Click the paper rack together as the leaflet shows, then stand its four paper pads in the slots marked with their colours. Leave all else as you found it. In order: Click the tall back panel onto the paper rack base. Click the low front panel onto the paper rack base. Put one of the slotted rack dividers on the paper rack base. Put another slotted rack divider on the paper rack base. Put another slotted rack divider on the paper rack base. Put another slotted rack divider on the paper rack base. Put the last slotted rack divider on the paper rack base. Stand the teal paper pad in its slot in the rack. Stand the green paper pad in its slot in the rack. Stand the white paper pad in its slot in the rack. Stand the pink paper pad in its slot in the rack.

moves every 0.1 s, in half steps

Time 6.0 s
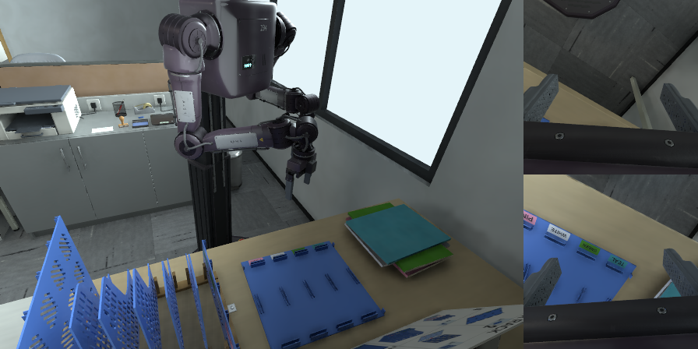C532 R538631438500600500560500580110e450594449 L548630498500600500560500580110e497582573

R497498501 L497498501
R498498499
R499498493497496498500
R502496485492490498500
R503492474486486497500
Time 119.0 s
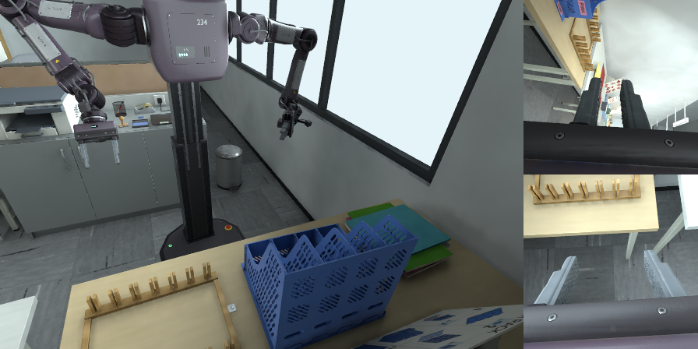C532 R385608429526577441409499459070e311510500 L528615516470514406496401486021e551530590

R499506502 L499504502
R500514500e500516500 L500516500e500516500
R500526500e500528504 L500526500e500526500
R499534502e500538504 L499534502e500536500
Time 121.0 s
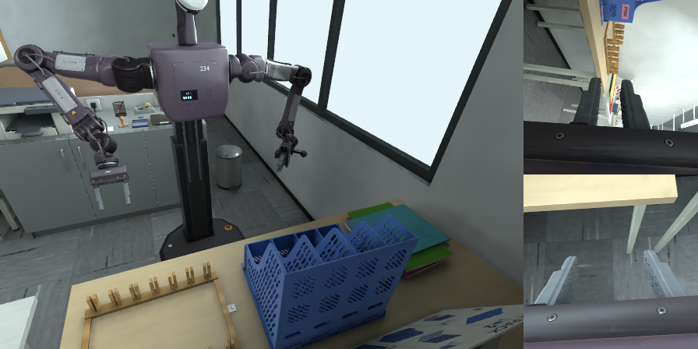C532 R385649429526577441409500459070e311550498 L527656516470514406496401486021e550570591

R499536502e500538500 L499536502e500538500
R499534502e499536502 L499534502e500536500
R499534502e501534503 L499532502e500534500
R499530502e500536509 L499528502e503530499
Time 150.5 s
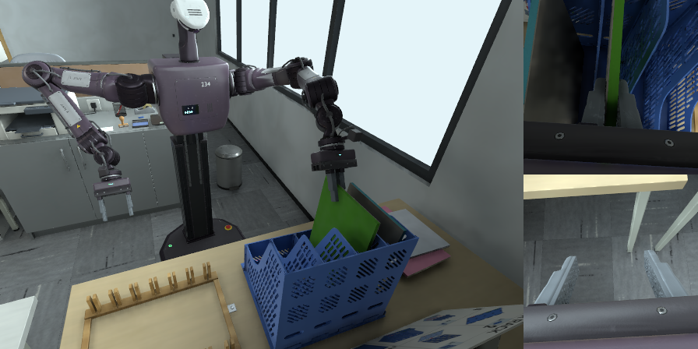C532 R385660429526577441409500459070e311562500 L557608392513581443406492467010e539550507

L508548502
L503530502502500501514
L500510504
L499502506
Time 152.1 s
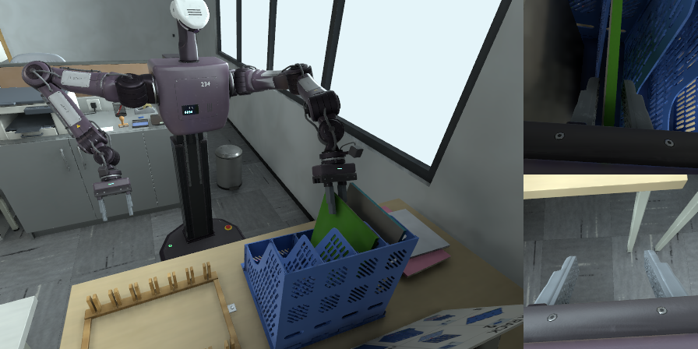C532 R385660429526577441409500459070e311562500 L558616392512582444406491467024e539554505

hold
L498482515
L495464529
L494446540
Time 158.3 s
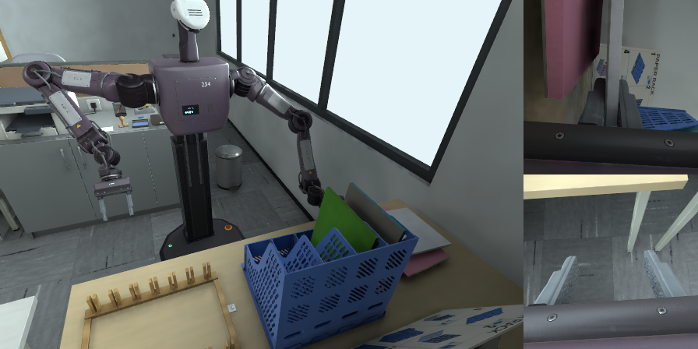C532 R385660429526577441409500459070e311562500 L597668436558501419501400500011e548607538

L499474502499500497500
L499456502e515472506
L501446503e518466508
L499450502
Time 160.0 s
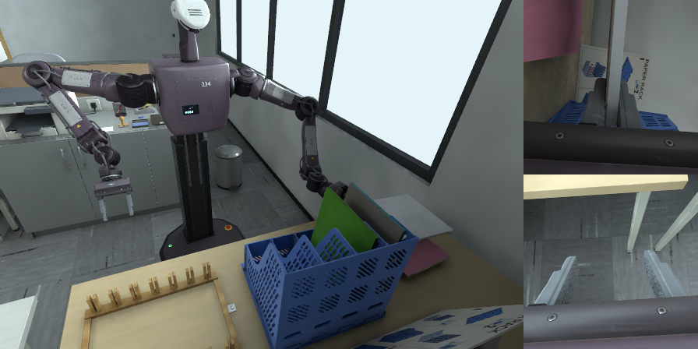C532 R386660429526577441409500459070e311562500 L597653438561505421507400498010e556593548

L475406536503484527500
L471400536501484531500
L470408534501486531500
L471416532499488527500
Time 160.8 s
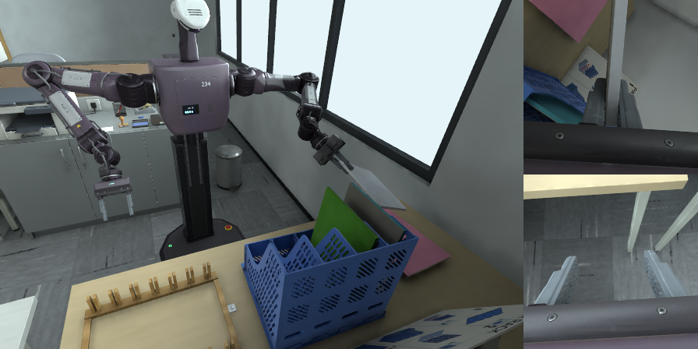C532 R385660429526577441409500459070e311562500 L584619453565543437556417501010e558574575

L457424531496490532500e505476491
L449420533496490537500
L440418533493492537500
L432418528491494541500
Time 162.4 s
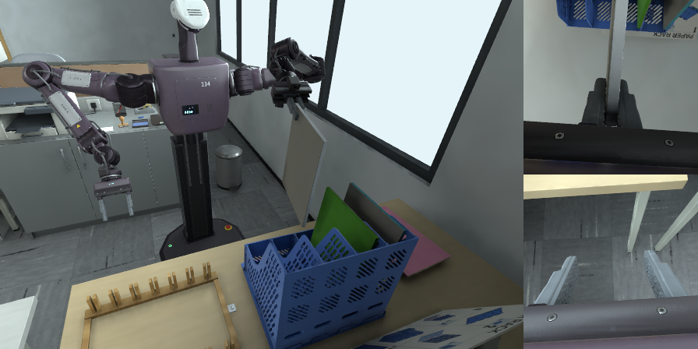C532 R385660429526577441409500459070e311562500 L531565429522538410597501524010e558555551

L481508398474496493500
L487518401480494491500
L492530404488492493500e482512417
L500540410496490495500e476508416
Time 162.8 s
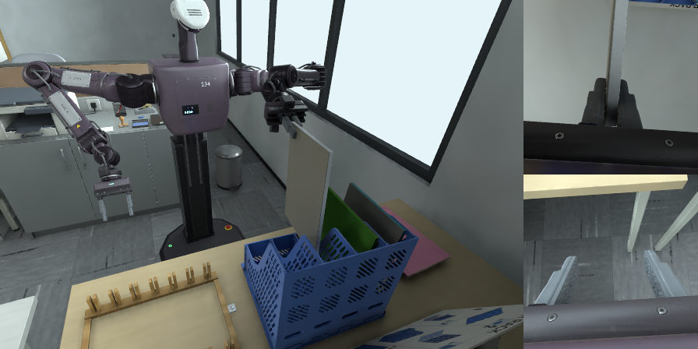C532 R385660429526577441409500459070e311562500 L528568409527522406596499527010e556559534

L503534429497490496500e476506429
L504526452497492496500e480504450
L503512479498496499500
hold
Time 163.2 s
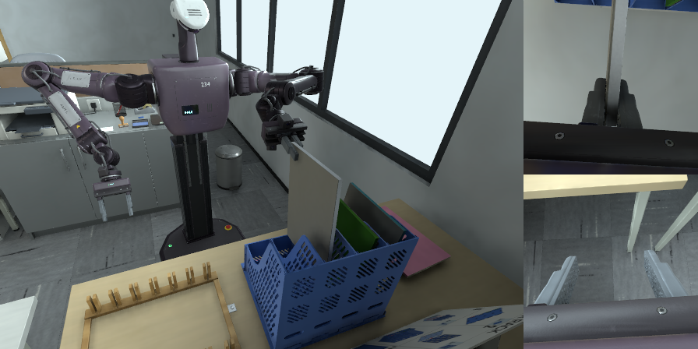C532 R385660428526577441409500459070e311562500 L528576394533521408594497533010e552559523

hold
hold
L501496503496500500500
hold
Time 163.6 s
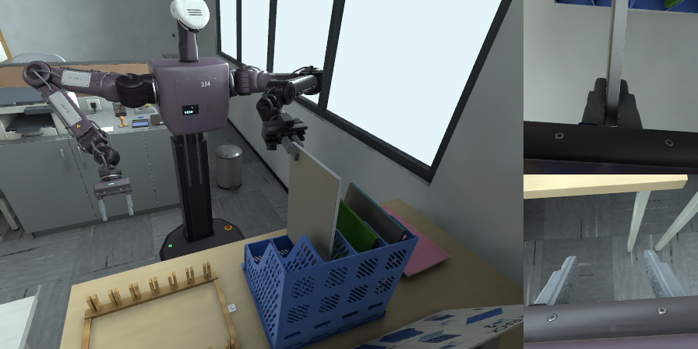C532 R385660429526577441409500459070e311562500 L528576394533521408594497533010e552560523

L503508502496500503500
L512526500497500505500
L520552497501500507500
L526574494501500510500e503526502
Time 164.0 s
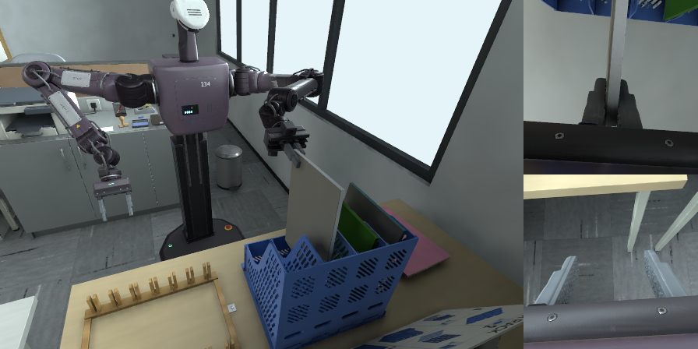C532 R385660429526577441409500459070e311562500 L530581393532522408594501533010e553563524

L527586492499500511500e503528499
L526586494500500509500e501530498
L522580498503500506500e498526495
L516572500502500505500e500524491
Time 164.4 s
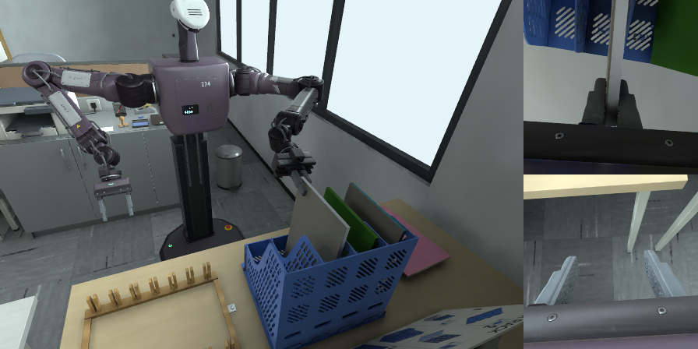C532 R385660429526577441409500459070e311562500 L536602391530527408594508533010e553569524

L509558500500500504500e496520491
L505540503
L503518502501500503514
hold
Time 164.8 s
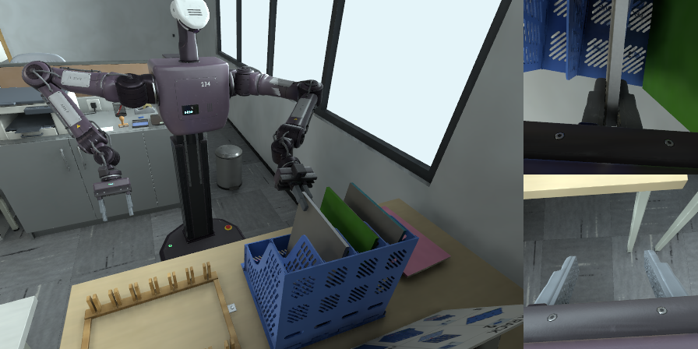C532 R385660429526577441409500459070e311562500 L538612390529529409594510533010e553572523

L498500503
hold
L498500503500500500500
L501502503
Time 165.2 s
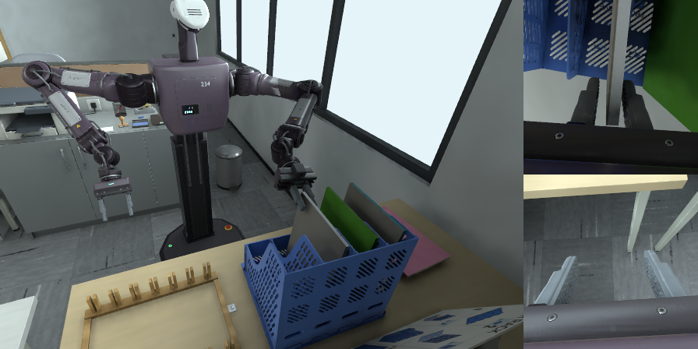C532 R385660429526577441409500459070e311562500 L538612390529529409594510533024e553572522

hold
hold
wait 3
L502498505
hold
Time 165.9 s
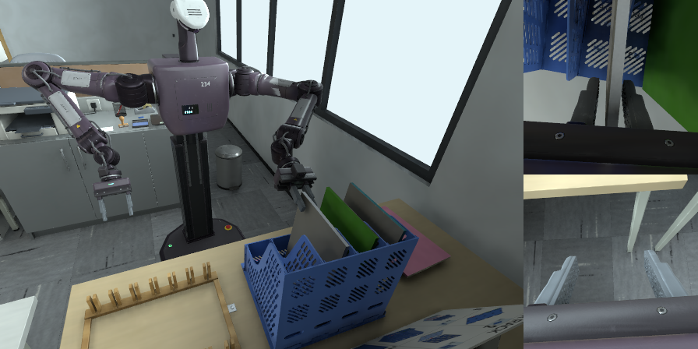C532 R385660429526577441409500459070e311562500 L538612391529529409594510533024e553572523

hold
hold
L494490524
L485484547
L483478564
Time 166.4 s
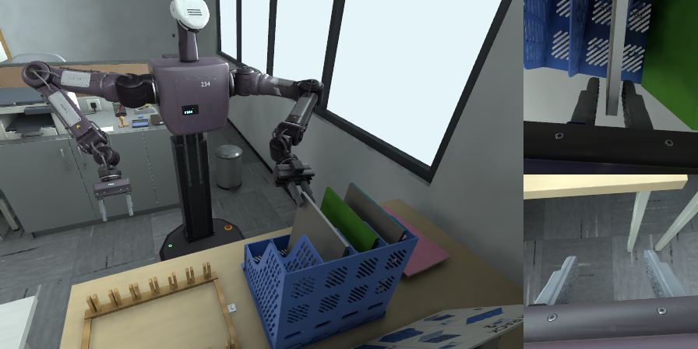C532 R385660429526577441409500459070e311562500 L537611394529529409594510533024e554572527

L482480570501500498540e519488545
L494492563503500495540
L509506553507498488540
L532526550512496475540
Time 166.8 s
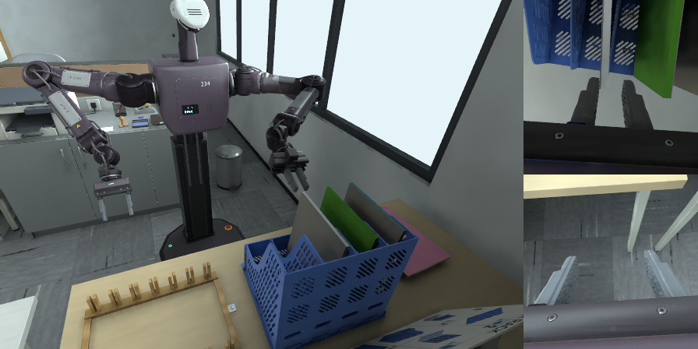C532 R385660429526577441409500459070e311562500 L535609409531529410594505534024e558570536

L550544553518494464540
L564552561522492457540e506492526
L570556567525492455527e505488524
L571556570526492453500e503488520
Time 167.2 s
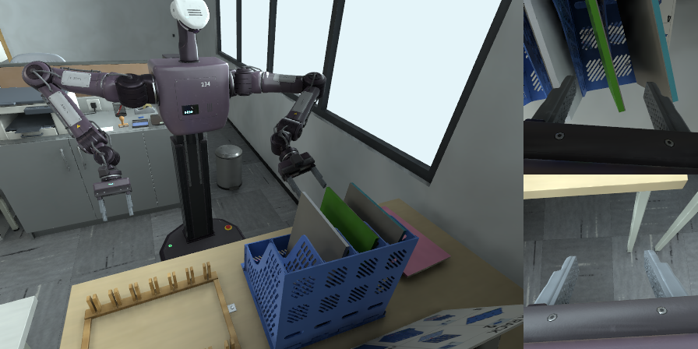C532 R385660429526577441409500459070e311562500 L546618419543531415590475537073e559568543

L571556570528490454500e502500517
L572556568528490454500e505518519
L571556570530490455500e501528519
L572554572530490455500e501524510
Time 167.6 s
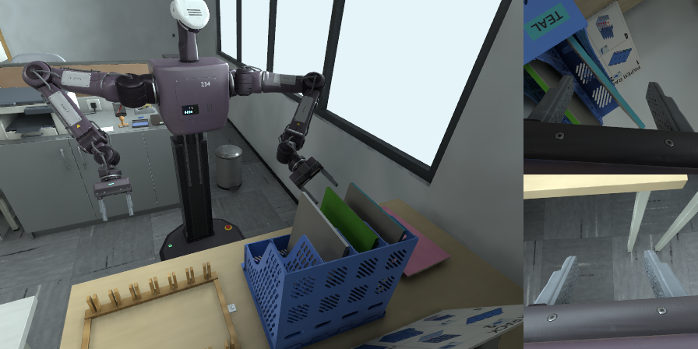C532 R385660429526577441409500459070e311562500 L562631434560530426572439533078e560571548

L567554572531490453500e498526495
L567552572531490453500e497528485
L567552572531490453500e494530474
L567548572531488453500e493540468
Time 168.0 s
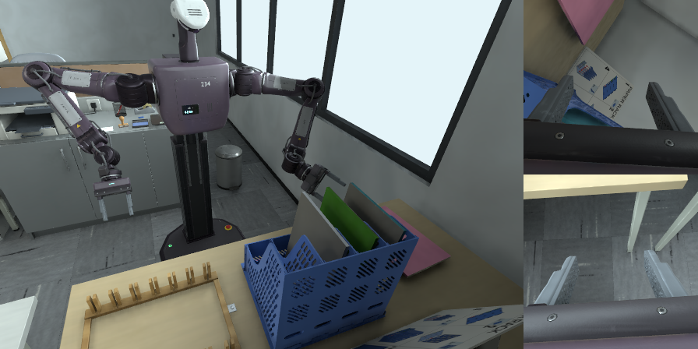C532 R385660429526577441409500459070e311562500 L579645452576522438539410517078e559576546

L565546573531488453500e489552466
L556544563525490459500e486558472
L544542548519492467500e485560482
L534546526512494479500e483562493
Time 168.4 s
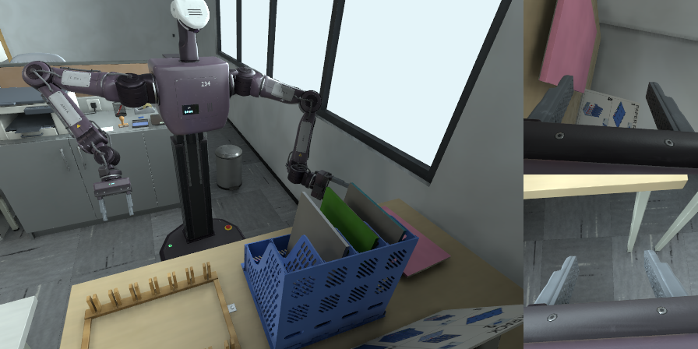C532 R385660429526577441409500459070e311562500 L591654464584510447512401501078e557588541

L525554505506496490500e481562501
L518556496e481554501
L514548496e484542500
L508526498e491524504
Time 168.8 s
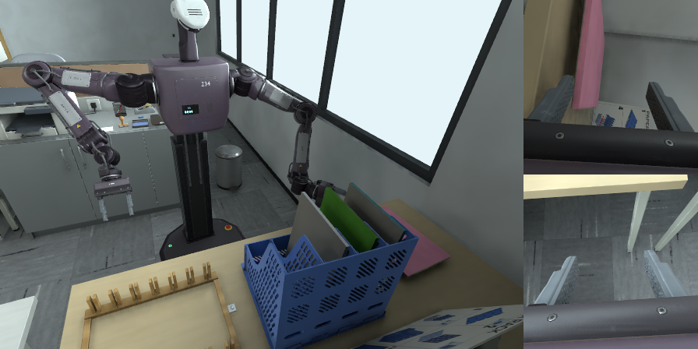C532 R385660429526577441409500459070e311562500 L596666465586505449504400497078e553600541

hold
L499498502
hold
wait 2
L498498499
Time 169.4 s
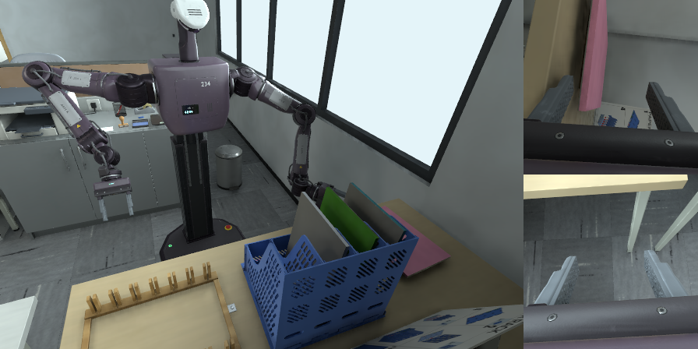C532 R385660429526577441409500459070e311562500 L597668465586506449505400497078e552601542

hold
hold
hold
L510500494
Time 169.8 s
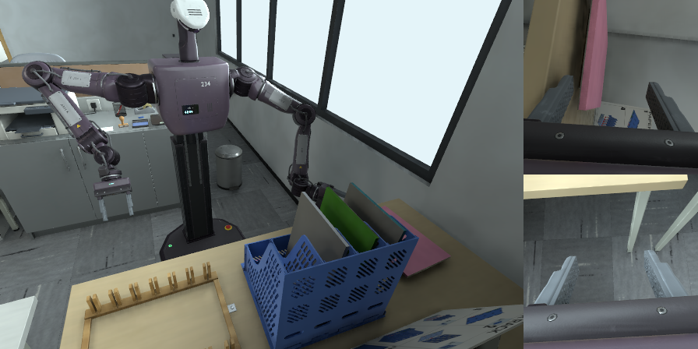C532 R385660429526577441409500459070e311562500 L597668464586506449505400497078e552601542

L522502485e496510507
L533502482e496512507
L540500481
L543498476
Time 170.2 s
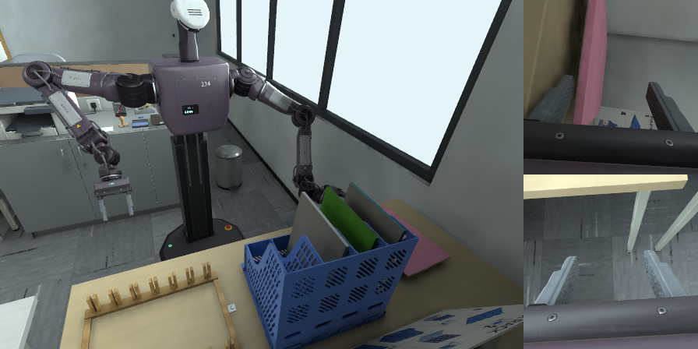C532 R385660429526577441409500459070e311562500 L605668459586505449505400498078e552602542

L541498475
L537498479
L530498483
L517498491
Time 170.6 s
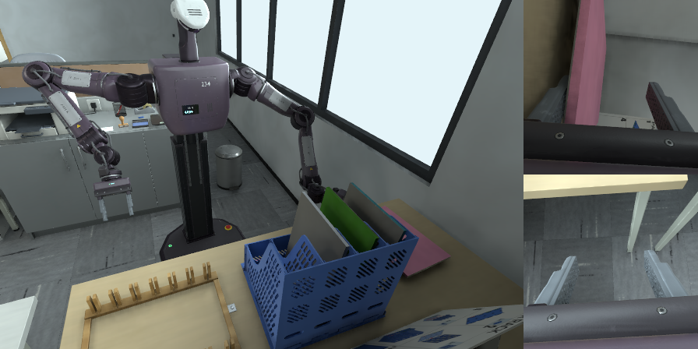C532 R385660429526577441409500459070e311562500 L613668454586505449505400497078e551604540

L505498498
L501498503500498500500
L499498502501498498460
L499498502500500500460
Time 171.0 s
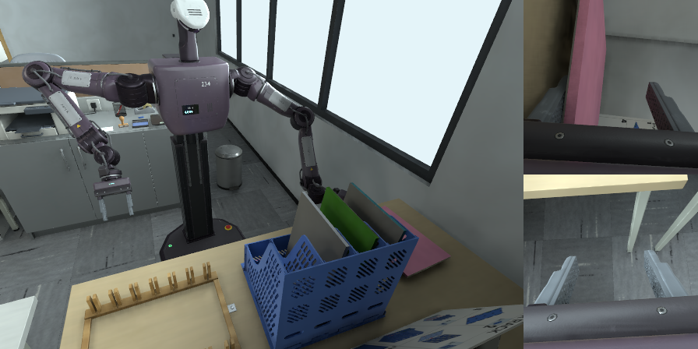C532 R385660429526577441409500459070e311562500 L613668454586505450504400497078e550604540

L499498502500500500460
hold
L499498502500500500460
L499496502500500500460
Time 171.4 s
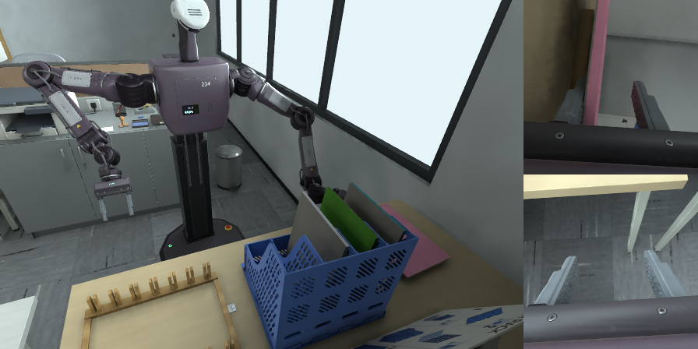C532 R385660429526577441409500459070e311562500 L613668454586506450505400497039e551604540

L499496502500500500460
L499496502500500500462
hold
hold
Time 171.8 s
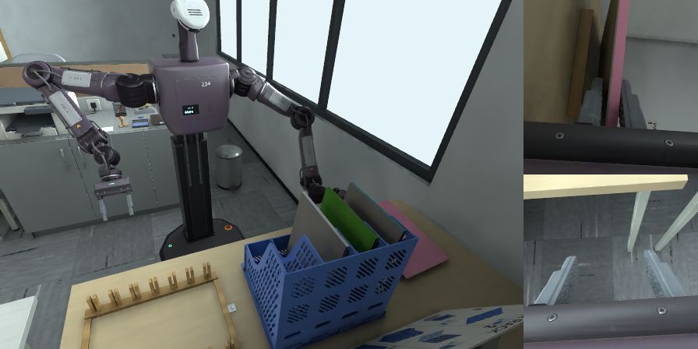C532 R385660429526577441409500459070e311562500 L613669454586506449505400496014e551604540

hold
L501492503497500498500
L499492502
L499474502
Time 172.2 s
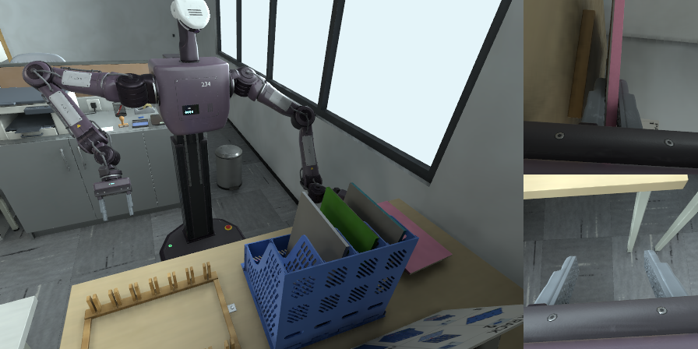C532 R385660429526577441409500459070e311562500 L613668455586507449506400495010e551603541

L498456499
L499446502
L499450502
L499466502
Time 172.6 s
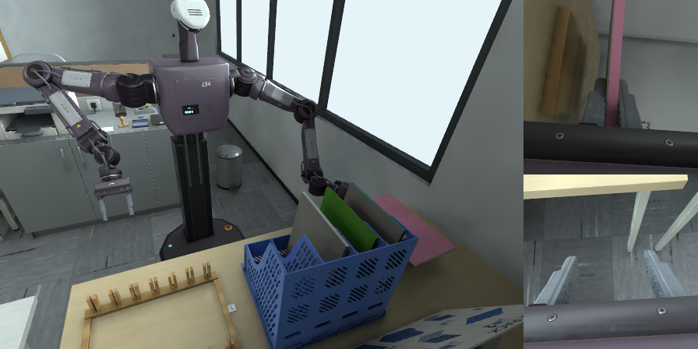C532 R385660429526577441409500459070e311562500 L613659455586507449506400496010e554598545

hold
hold
hold
L492476502508502493500e506482501
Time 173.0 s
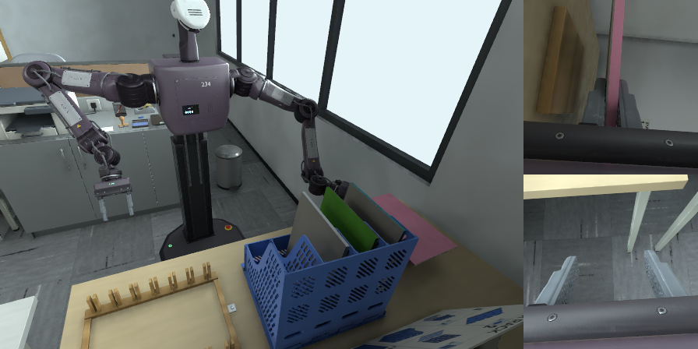C532 R385660429526577441409499459070e311562500 L613658454586508449505400494010e555597545

L484454505522504489500e516460513
L476426510534506485500
L468412512547508481500
L464400512550510480500
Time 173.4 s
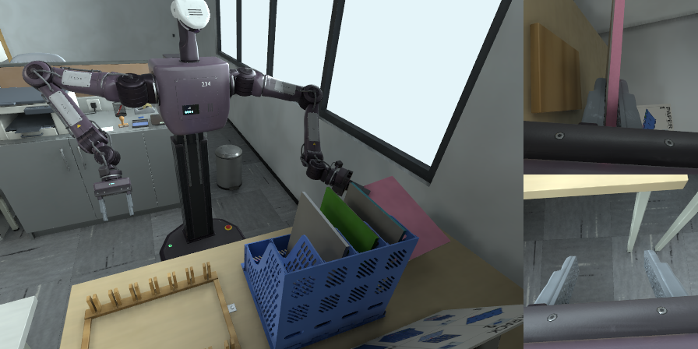C532 R385660429526577441409500459070e311562500 L607643456584517449496408462010e559584554

L462400511547510481500
L462400511547514481500
L460402510546516482500
L460410510540518486500
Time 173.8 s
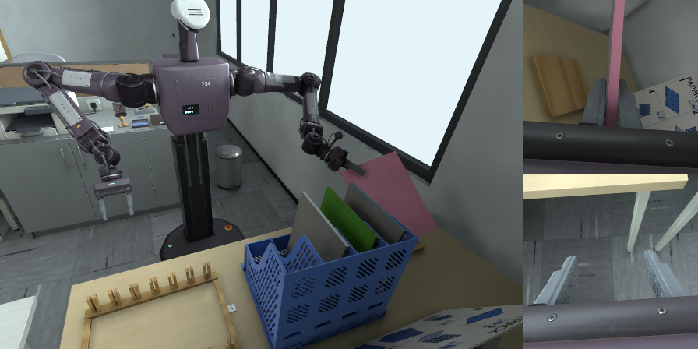C532 R385660429526577441409500459070e311562500 L598623459581529449481430431010e558575571

L460416505535518487500
L459418504532520488500
L453418506533526491500
L448416510533530493500
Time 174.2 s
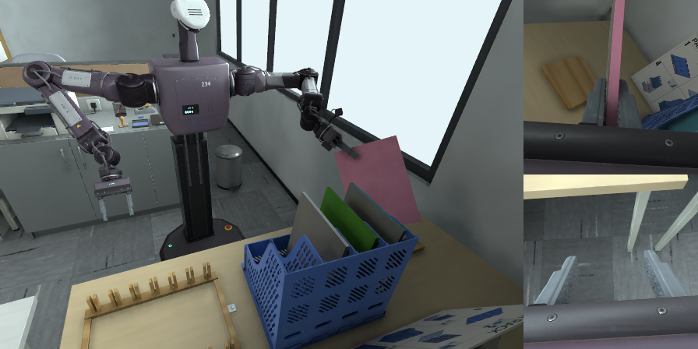C532 R385660429526577441409500459070e311562500 L589607462572542445465454419010e557571577

L440414510532534495500
L431416509531540497500
L422422509532544500500
L423432507530542503500
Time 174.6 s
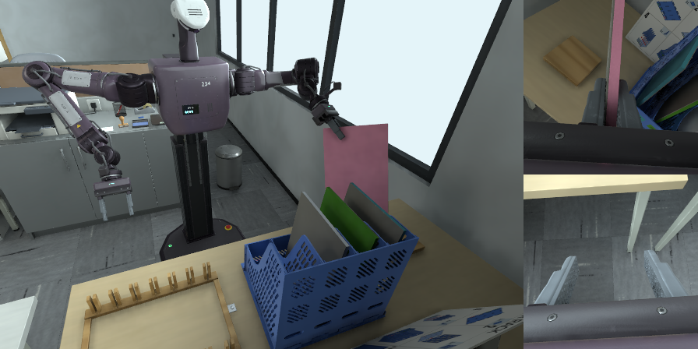C532 R385660429526577441409500459070e311562500 L574591464553560440441475424010e557566576

L431448500523534504500e505474475
L442464497516526504500e504476477
L446470498513524505500e501474478
L436468492513528505500e497458480
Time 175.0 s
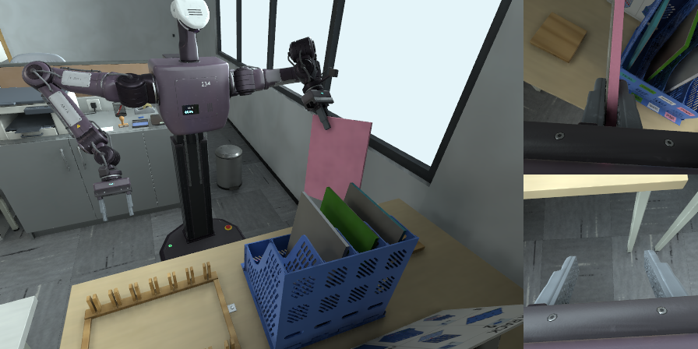C532 R385660429526577441409499459070e311562500 L561584464536572440426483435010e558561570

L418464482514536508500e493444471
L403462469513540510500e491438463
L399466460511538509500e487434454
L404470451511534509500e481430448
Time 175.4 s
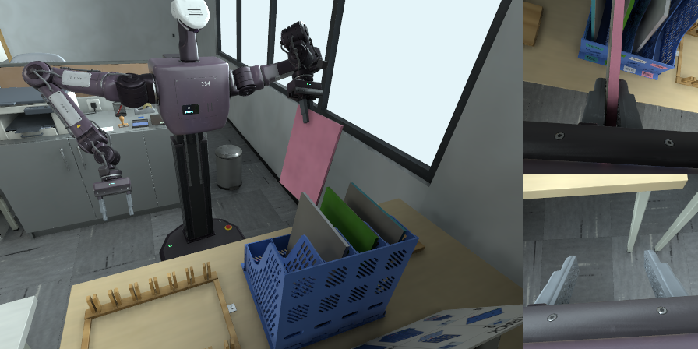C532 R385660429526577441409500459070e311562500 L540577456512581443412483457010e556547562

L407474446509530509500e471424445
L414478441508526507500e464424446
L421482437507522504500e456428434
L427484429504516500500e454442422
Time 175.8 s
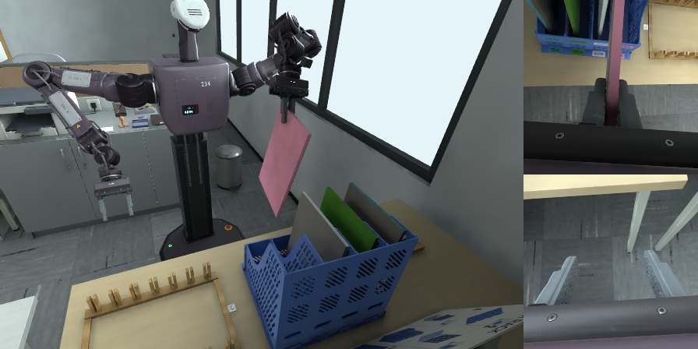C532 R385660429526577441409500459070e311562500 L522574443498586449406481472010e548531549

L434486422504510497500e451456411
L441490417505508496500e446466404
L449492414504504493500e439472404
L460496411500500491500e433480407
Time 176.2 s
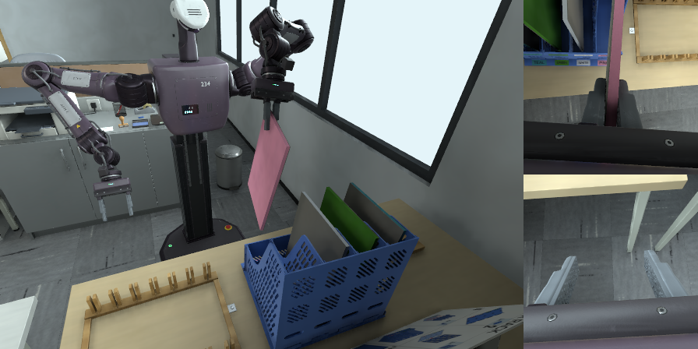C532 R385660429526577441409500459070e311562500 L510573423500588453404487476010e536522529

L475502406498494487500e427490409
L490506403494492485500e427502413
L502510402490490485500e432514421
L513514402484490487500e446530429
